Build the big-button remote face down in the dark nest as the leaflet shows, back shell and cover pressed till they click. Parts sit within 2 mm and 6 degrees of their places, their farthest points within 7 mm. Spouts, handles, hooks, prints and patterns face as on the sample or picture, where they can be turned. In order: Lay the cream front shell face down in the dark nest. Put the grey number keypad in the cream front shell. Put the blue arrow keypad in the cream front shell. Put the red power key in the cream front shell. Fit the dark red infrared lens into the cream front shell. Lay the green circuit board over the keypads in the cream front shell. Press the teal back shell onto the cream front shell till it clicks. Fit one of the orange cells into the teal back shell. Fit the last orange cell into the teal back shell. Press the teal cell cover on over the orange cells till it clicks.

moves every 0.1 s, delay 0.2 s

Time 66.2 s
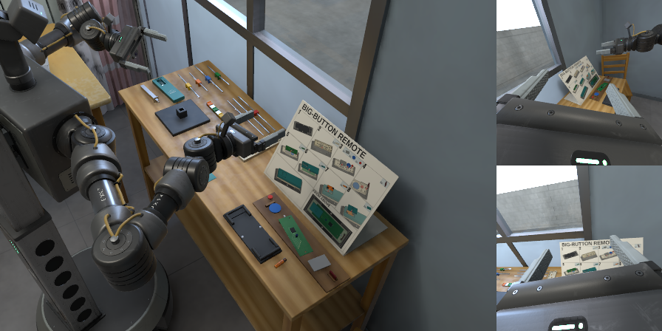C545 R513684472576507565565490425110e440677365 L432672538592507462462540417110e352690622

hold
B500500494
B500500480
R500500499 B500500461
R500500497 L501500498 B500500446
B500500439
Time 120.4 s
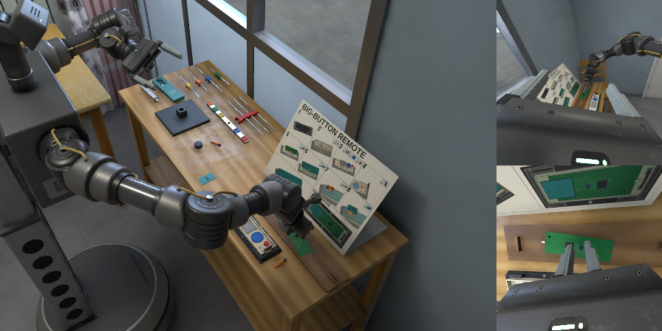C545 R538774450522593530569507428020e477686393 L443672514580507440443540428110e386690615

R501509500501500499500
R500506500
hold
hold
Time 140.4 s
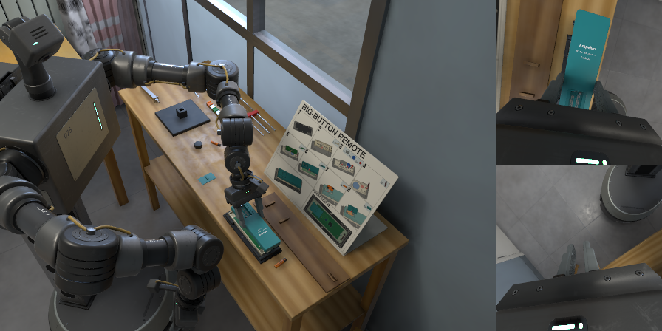C545 R452762370464593495487500599016e428666357 L502764452520593470416500446055e480692532

R510500503500482500500
R512500503500480500500
R512500504500479500500 L499499499
R512500504500479499500
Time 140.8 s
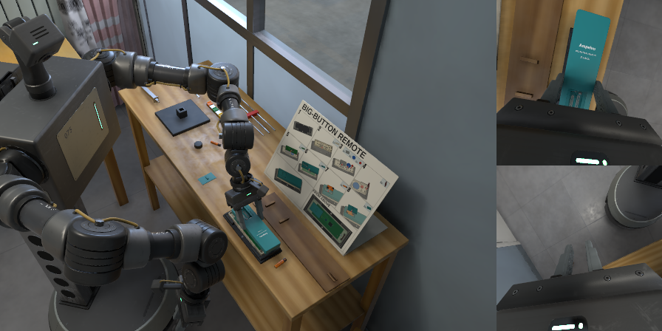C545 R456763371465593488468500595023e430665360 L503769454520593470416500445055e480695534

R512500504500479499500
R512500503500479500500
R512500504500479500500e507493515
R512500504500480500500
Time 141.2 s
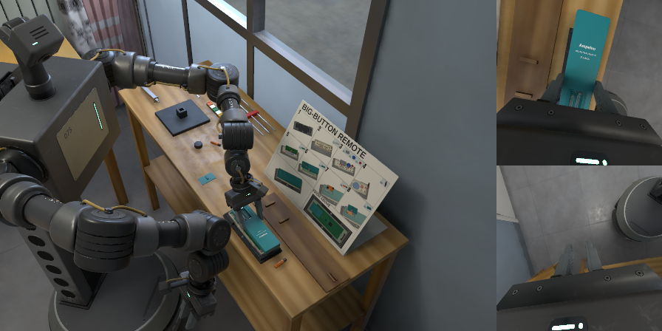C545 R461763373471593479442500582023e434664366 L502769454520593470416500445055e480695534

R512500504500479500500
R512500504500479500500
R512500503500479499500
R512500503500480499500
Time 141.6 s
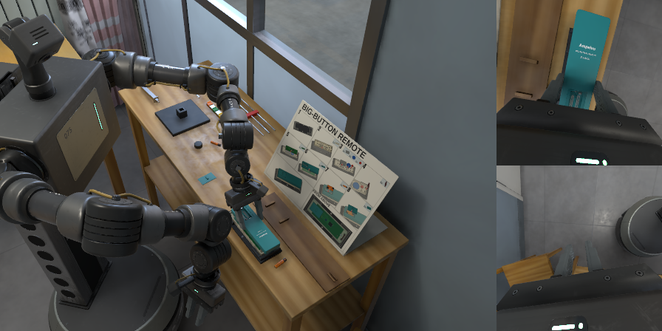C545 R465763374478593472421500562023e437662372 L502769454520593470416500445055e480695534

R512500503500480500500
R512500504500479500500e502501502
R512500504500479500500e500502499
R512500504500479500500
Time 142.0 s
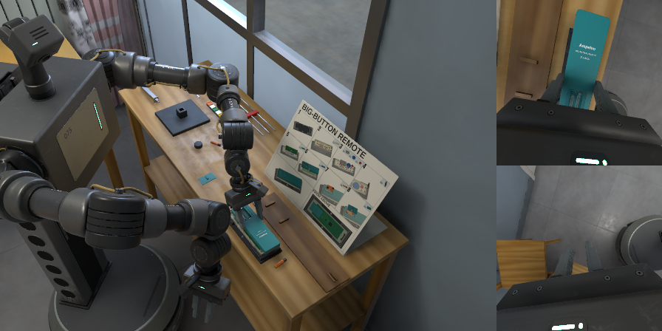C545 R470763375487593466407500537023e438660374 L502769454520593470416500445055e480695534

R512501503500479500500
R512500504500479500500
R512500504501479500500e498504493
R512500504501479499500e497503492
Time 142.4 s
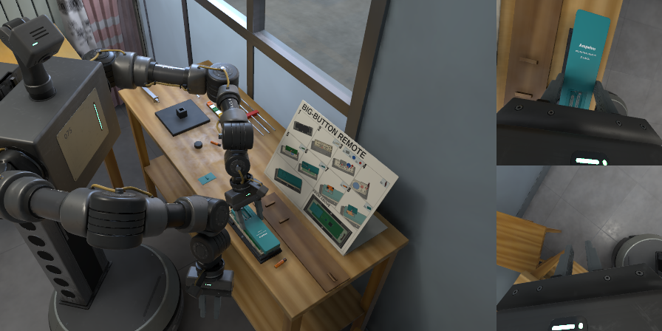C545 R475763377497593464400500509023e438661375 L502769454520593470416500445055e480695534

R512501503500480499500e497502493
R512501503500479500500e497505492
R512500504500479500500e497508490
R512500503500479500500e496507489
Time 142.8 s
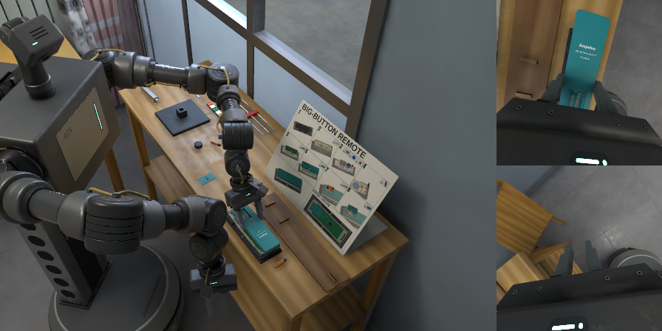C545 R480763378508593465402500480023e437661373 L502769454520593470416500445055e480695534

R512500503500480500500e495508488
R512500504500480500500e495507489
R511500504500479500500e495507489
R512500504500479500500e494508487
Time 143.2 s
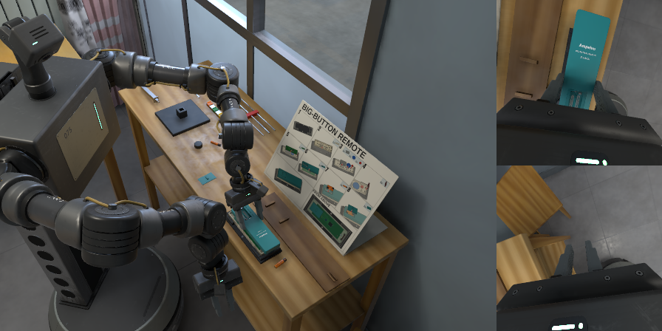C545 R485763380517594469412500453023e436664369 L502769454520593470416500445055e480695534

R512500504500479500500
R512501503501479500500
R512501504501479500500
R512500503500479500500e494508489
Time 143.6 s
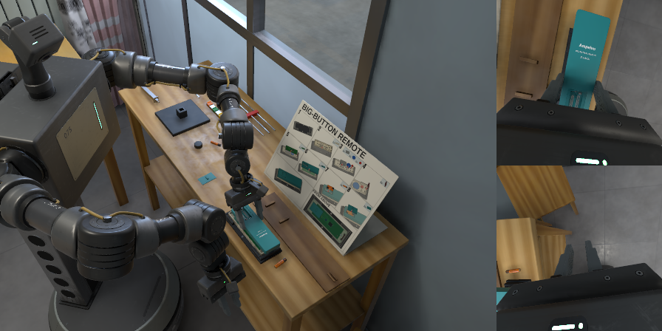C545 R490763381525594475429500429023e434667365 L502769454520593470416500445055e480695534

R512500504500479499500e494509489
R512500503500479500500e495507491
R512500503500479500500e496502494
R512500504500480500500
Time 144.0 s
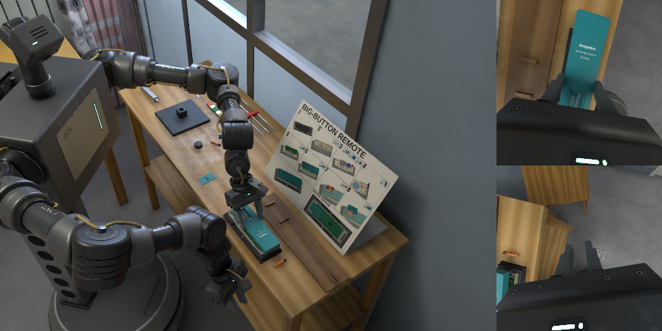C545 R495764383531594483452500412023e432670361 L502769454520593470416500445055e480695534

R512500504500479500500
R512500504500479500500
R512500503501479500500
R512500504501479500500
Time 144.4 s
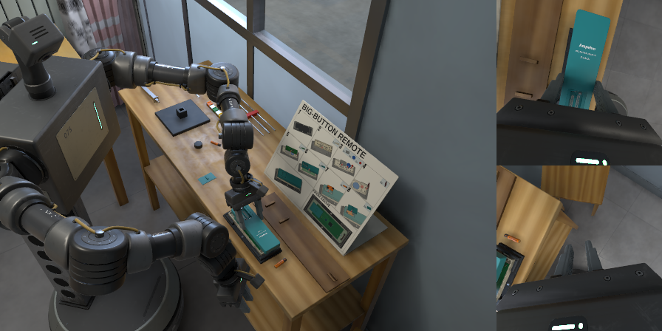C545 R500764384534594493479500402023e431670359 L502769454520593470416500445055e480695534

R512500504500479500500
R512500504500479499500
R512500503500480499500
R512500503500479500500
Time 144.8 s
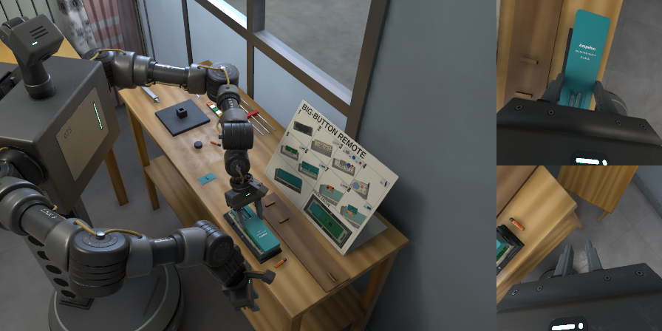C545 R504764386534594503508500400023e431671359 L502769454520593470416500445055e480695534

R512500504500479500500
R512500504500479500500e507508507
R512500504500480500500
R512500504500480500500
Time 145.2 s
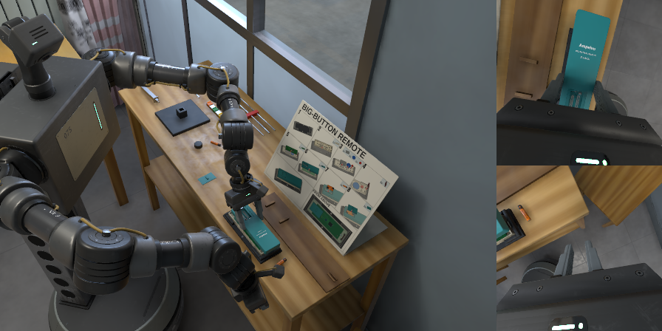C545 R509764387532594513537500407023e432672361 L502769454520593470416500445055e480695534

R512500503500480500500
R509500503500484500500e509507512
R506500502500489500500e506506508
Re503504504
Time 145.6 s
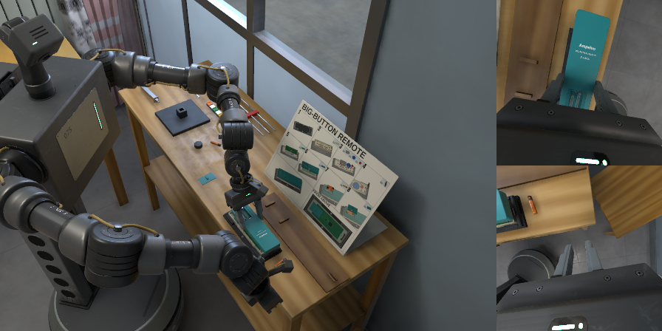C545 R514764388527594521561500421023e436675365 L502769454520593470416500445055e480695534

R501499500
hold
hold
L500502500
L500504500
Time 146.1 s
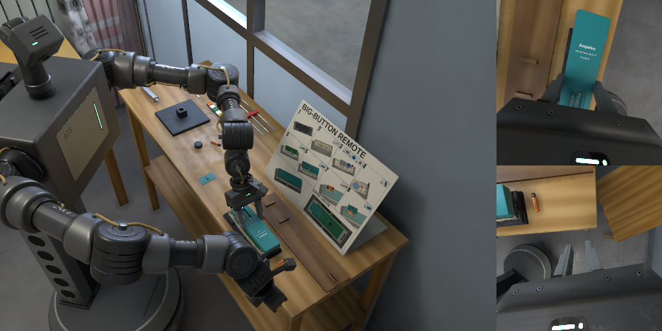C545 R515764389525594523566500425023e438676367 L502769454520593470416500445055e480695534

L500507500
L500508500
L500509500
L500508500
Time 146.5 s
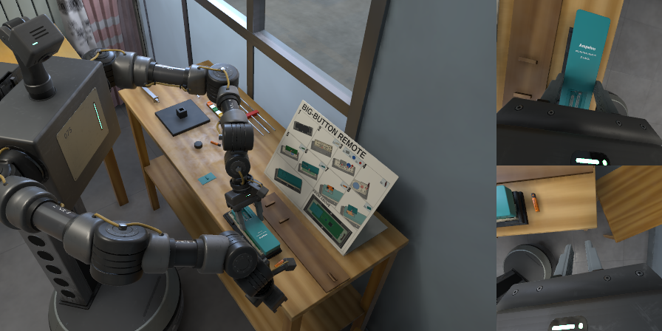C545 R515764389526594523566500425023e438676367 L502771454520593470416500445055e480696533

L500506500
L500505500
hold
hold
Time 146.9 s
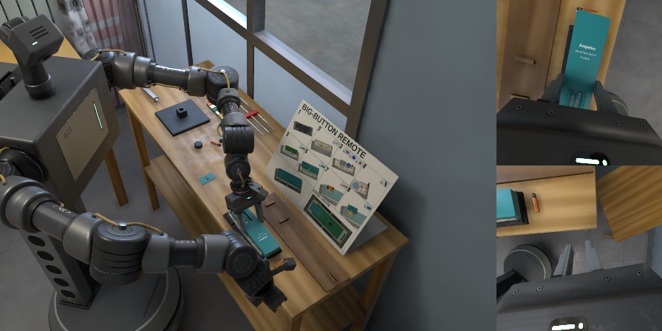C545 R515764389526594523566500425023e438676367 L503773454520593470416501445055e479698533

L500503501
L499500501
L499496502
L498493504
L496492506
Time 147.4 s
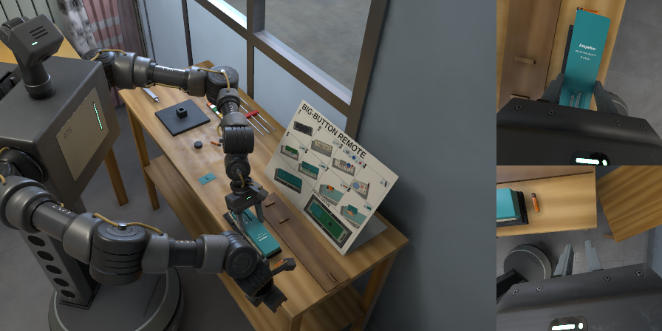C545 R515764389526594523566500425023e438676367 L502773454520593470416500445055e480698534

L493496509
L494499508
L496500506
L498500503
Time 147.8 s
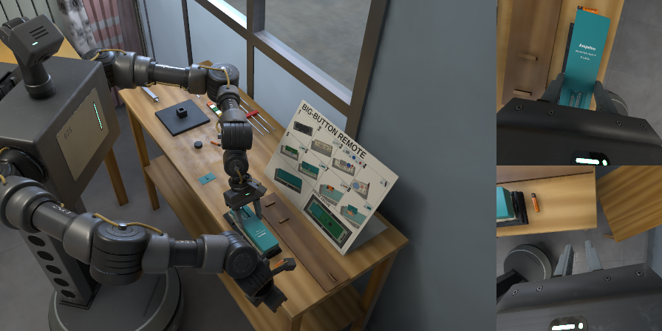C545 R515764389526594523566500425023e438676367 L501771456520593470416500445055e480696536

R500500500
hold
hold
L500501500
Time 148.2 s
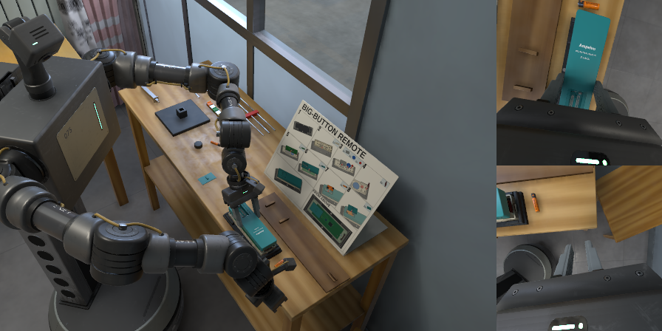C545 R515764389526594523566500425023e438676367 L500771458520593470416500445055e480697538

L500503501
L499506501
L499508501
L500507501
L500504500
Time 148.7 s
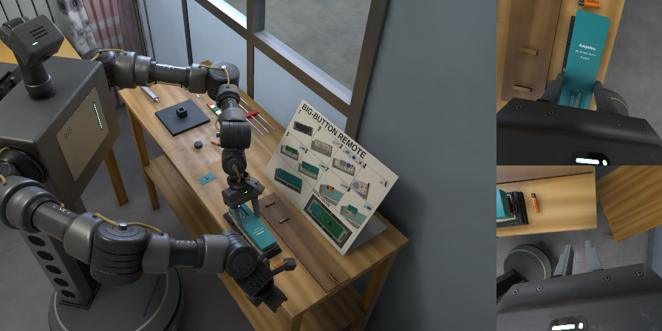C545 R515764389526594523566500425023e438676367 L500772458520593470416500445055e480697538

L500502500
hold
hold
hold
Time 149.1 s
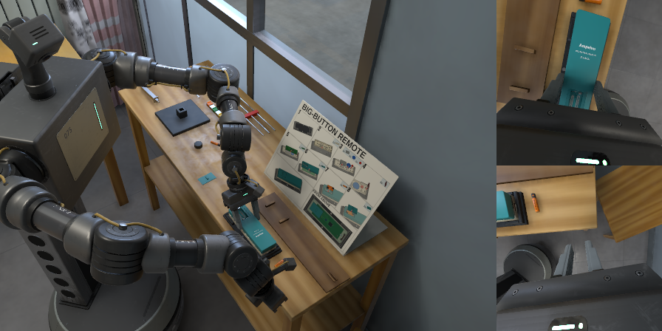C545 R515764389526594523566500425023e438676367 L500774458520593470416500445055e480699538

L500503500
L500507500
L499511501
L499515501
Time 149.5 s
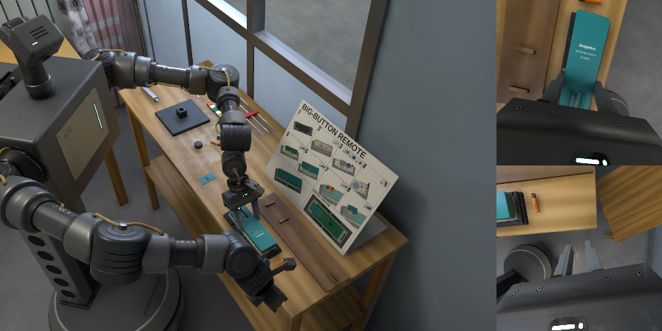C545 R515764389526594523566500425023e438676367 L500774458520593470416500445055e480699538

L499518501
L499519501
L499519501
hold
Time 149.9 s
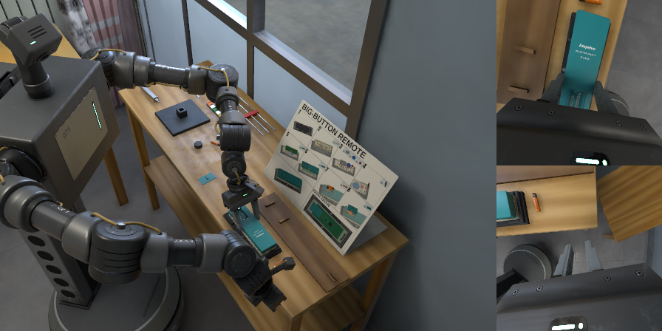C545 R515764389526594523566500425023e438676367 L500775458521593470417501445055e480700538

hold
L499509501
L499500501
L499498501
L499496500
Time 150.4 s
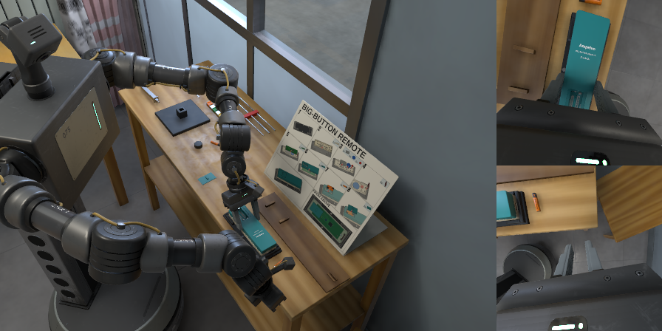C545 R515764389526594523566500425023e438677367 L500775458521593469417501445055e480700538

hold
hold
hold
hold
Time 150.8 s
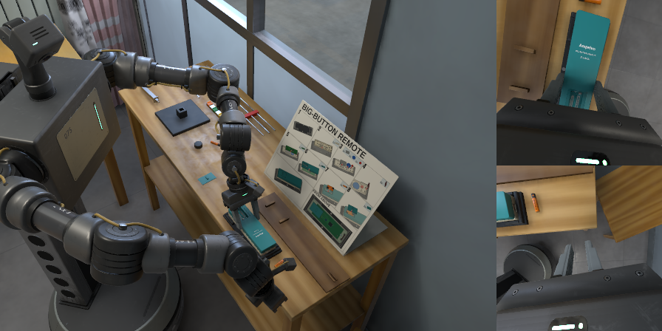C545 R515764389526594523566500425023e438676367 L500774458520593471416500445055e480699538

L500501501
L500502501499500500515
L500502500
L500501500
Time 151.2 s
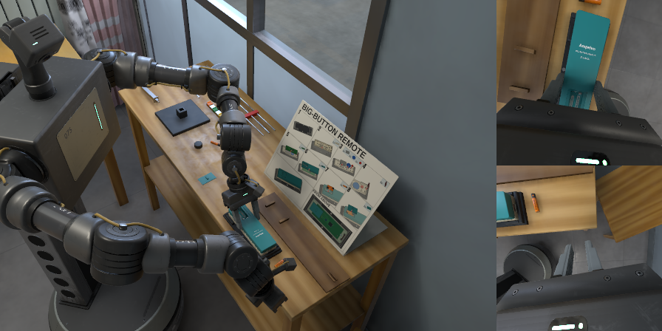C545 R515764389526594523566500425023e438676367 L500774458520594471416500445055e480699538

hold
hold
hold
R501501509 L500496500
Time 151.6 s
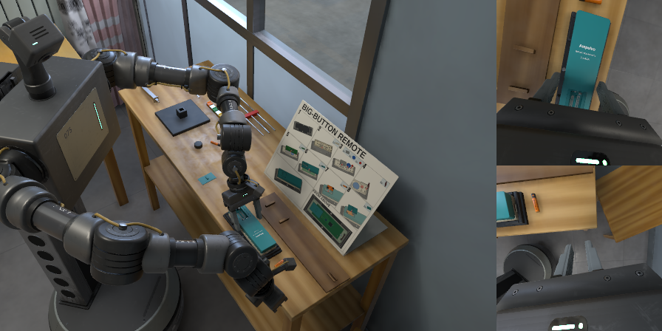C545 R515764389526594523566500425023e438676367 L500775458520593470416500445070e480699538

R503501519500500499500 L499490501
R506502535501500499500 L498481508500497500500
R508502546501501498500 L496477517500494500460
R509503555501501498500 L492482532501489500460e502481525
R509503556501501498500 L488492544501485500460e501481532
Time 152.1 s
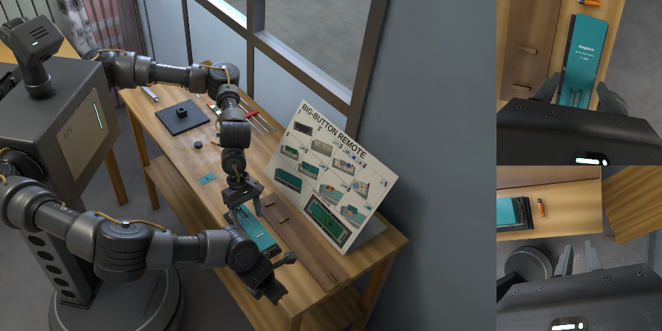C545 R517765395526594523566500425023e439677370 L499771459520593470417500444070e480697539

R509509553502501499500 L487497551501482500473e500480535
R508514546502501499500 L486500552500481501500e498482535
R505520530501501499500 L486500552500481501500e496479533
R503519514 L486500552501481501500e495481530
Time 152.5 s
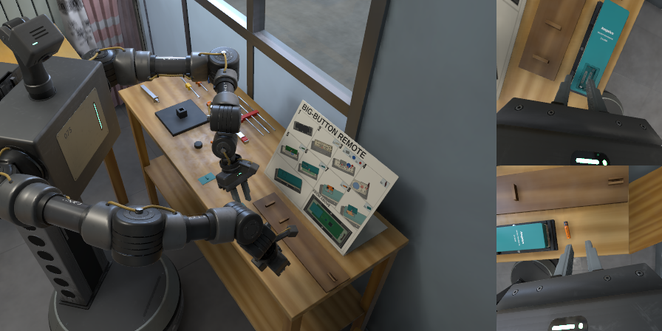C545 R520767417529593524565500424023e445680380 L496766474526593475429501429023e480690551

R500513503 L486499552501481501500e493477530
R500505500 L486499552501481501500e492478529
L486500552501481501500e491482529
L487500550501482501500e491482525
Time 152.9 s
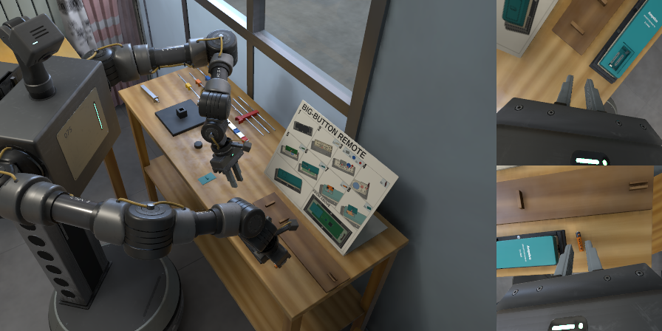C545 R522774425530592525564500423023e447685386 L490766495531594482450500413023e478682564

L490501539501486501500e492485521
L493499526500490500500
L496500513
hold
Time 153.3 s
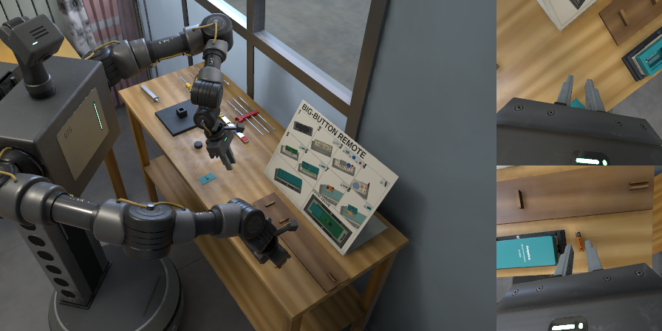C545 R522774425530592525564500423023e447685386 L485766514533594490472500404023e475675574

hold
hold
R499504500
R499508500
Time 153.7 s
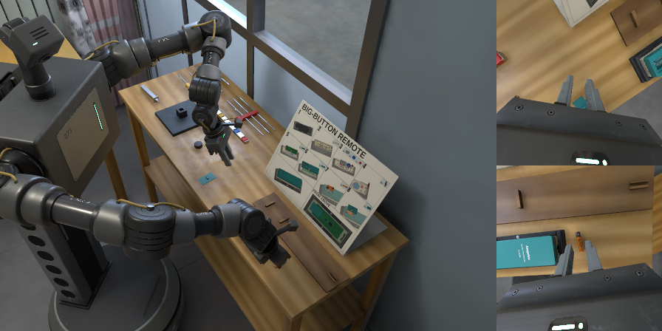C545 R522774425530592525564500423023e447685386 L484766518534594492476500403023e474674577

R500514500
R500516500
R500515500
R500511499
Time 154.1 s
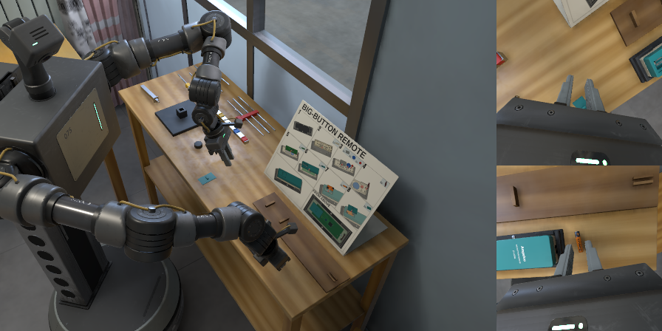C545 R522778425530592525564500423023e447687386 L484766518533594492476500403023e474674577

hold
hold
hold
R499500500500500500485
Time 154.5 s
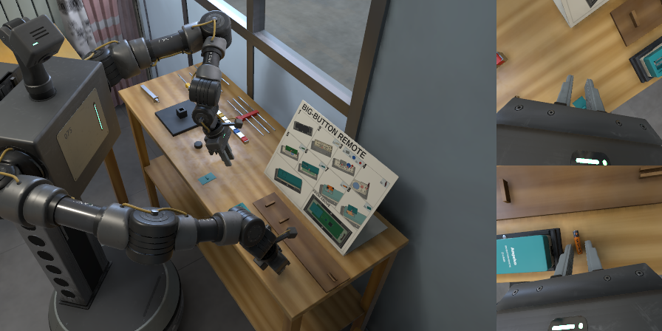C545 R522781425530592525564500423023e448691387 L484766518533594492476500403023e474674576

hold
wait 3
R500500500500500499497
hold
hold
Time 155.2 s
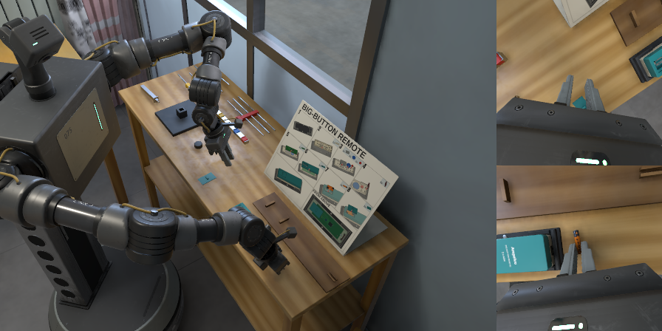C545 R522781425530592525564500423009e448691387 L484766518533594492476500403023e474674576

R500495500 L500500500500496500500
R500489500 L500500500500492500500
R501480500 L500500500500487500500
R499475501 L500499500500483500500e505488477
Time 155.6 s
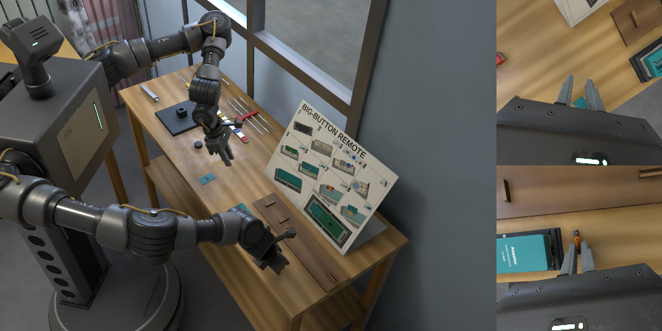C545 R521781425530592525564500423009e447690386 L484766518534594492478500403023e474674576

R496472504499496501500 L500499500501481500500e505481470
R493473509499491502500 L499499500501480500500
R490481513498486503500 L499500500500479500500
R489490517497482503500 L500500500500479501500e503490476
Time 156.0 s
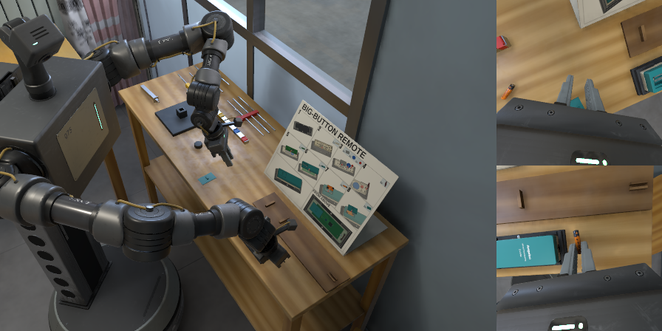C545 R521772426530592525565499424009e447684385 L484766518534594500499500400023e476670568

R488497520497481503500 L501500501500479501500e501485474
R487500518497481502500 L500500500500481500500
R486501518497481502500 L499500500500485500500
R487500518497481502500 L499500500500490500500
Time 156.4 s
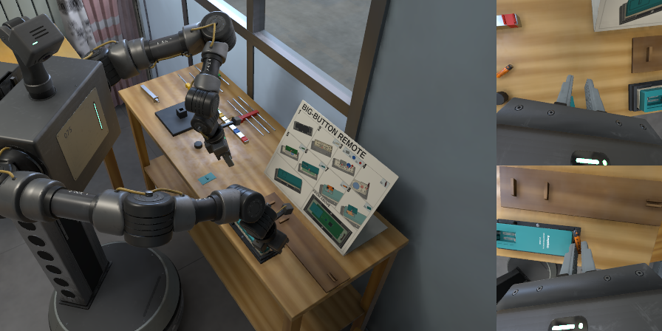C545 R517767432521594527580500440009e448678390 L484766518532594509527500404023e477665558

R487500519496481502500 L500500501500494500500
R487500519496481502500
R487500518496481501500
R487500518496481501500
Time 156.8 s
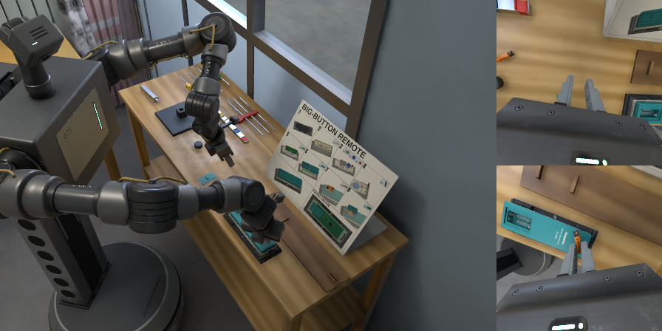C545 R512767439511596527593500464009e449676396 L484766518531594514543500410023e477665554

R487500518496481501500
R487500518496481501500
R487500518497481500500e502500519
R487500518497481500500e501499516
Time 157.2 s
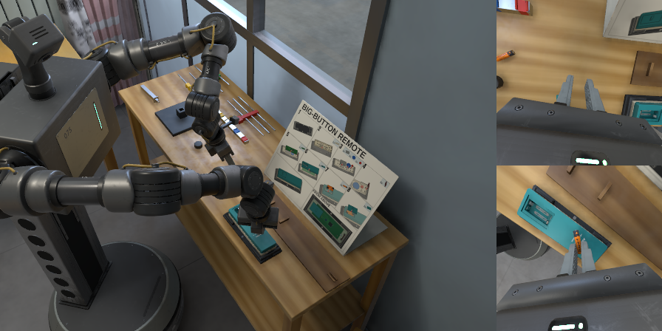C545 R507767446503597524599500489009e451673405 L484766518531594515543500410023e477665554

R487501518496481500500e501500518
R487500518496481499500e501499521
R487500519496481499500e500498519
R487500519496481499500e499496519
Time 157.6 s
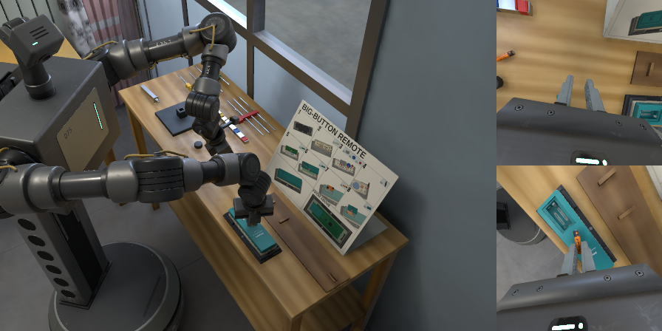C545 R502767453497598519599500516009e451672412 L484766518531594515543500410023e477665554

R487500518496481499500e499497518
R487500517497482499500e499497516
R490500513498486499500e499497513
R493501509498490499500e499498510
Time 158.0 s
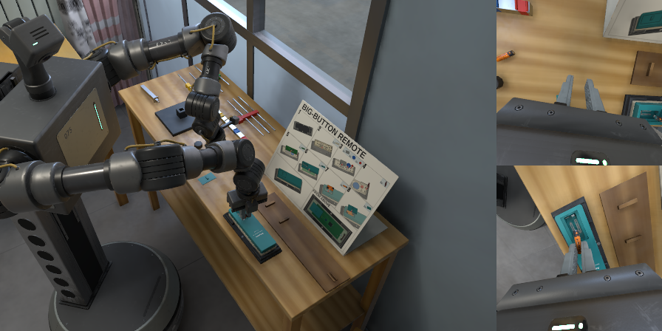C545 R496767461494599512591500541009e451672420 L484766518531594515543500410023e477665554

R497500504499495499500
hold
hold
R500502499
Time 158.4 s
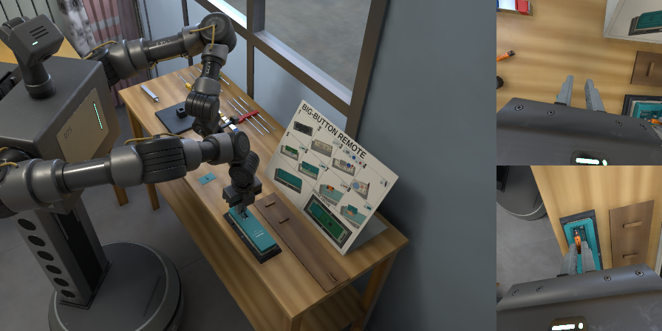C545 R493768465494599509584500555009e451671424 L484766518531594515543500410023e477665554

R500505499
R500509500
R500510500
R500509500
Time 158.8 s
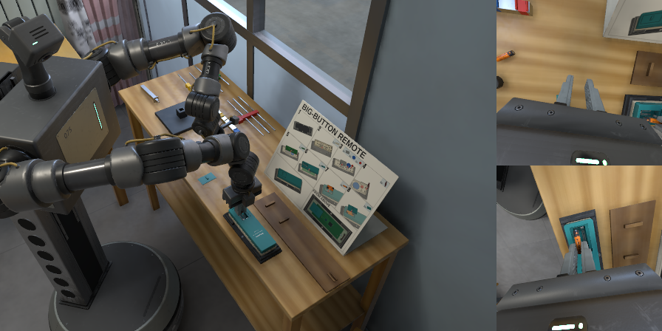C545 R493769465494599509584500555009e451671424 L484766518531594515543500410023e477665554

R500506500
hold
hold
hold
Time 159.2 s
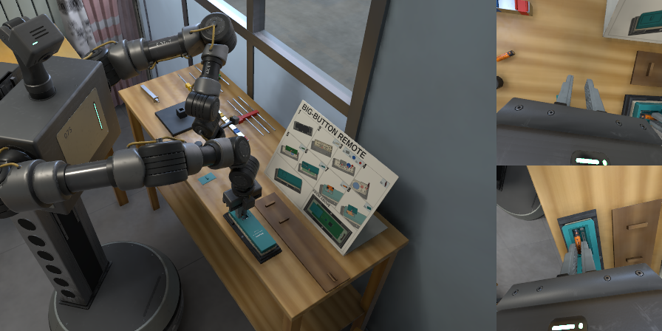C545 R493772465494599509584500555009e451674424 L484766518531594515543500410023e477665554

R500500500500500500515
hold
hold
hold
hold
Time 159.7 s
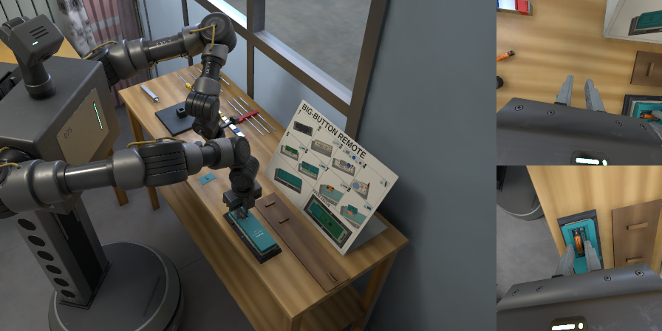C545 R494772465494599509584500555024e451674424 L484766518531594515543500410023e477665554

hold
R500496500
R499492499
R497492497
R494495495
R493499494
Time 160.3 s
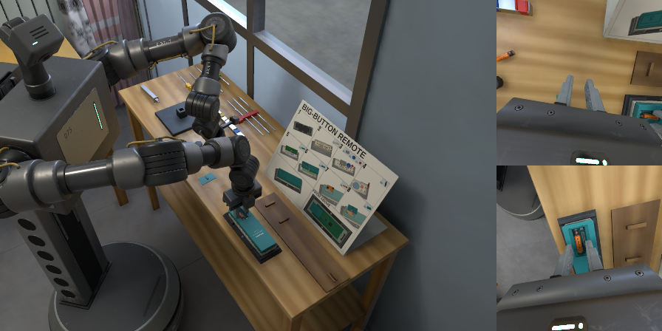C545 R494771465494599509584500555024e451673424 L484766518531594515543500410023e477665554

R494503494
R496506496
R498509499
R500509500
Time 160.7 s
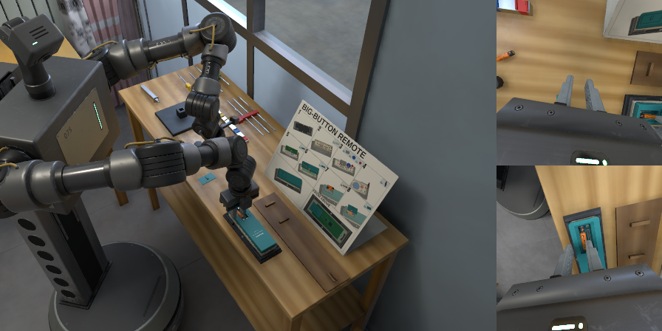C545 R491770463494599509584500555024e451671421 L484766518531594515543500410023e477665554

R500508500
hold
R499503501
hold
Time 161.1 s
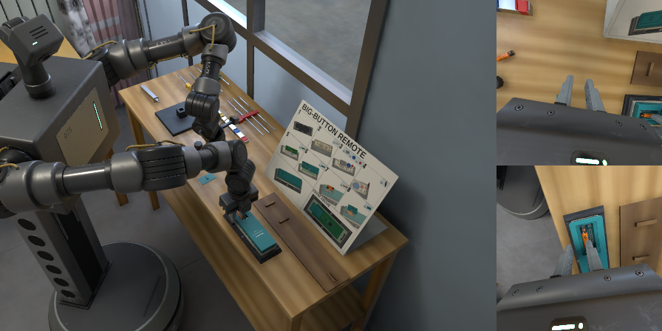C545 R491773462494599509584500555024e451673420 L484766518531594515543500410023e477665554

hold
R499496501 L498500504500503500500
R500490499500501501500 L496500509500506500500
R504483489501504501500 L493500518500511500500
R508479476502509501500 L490500525500516500500
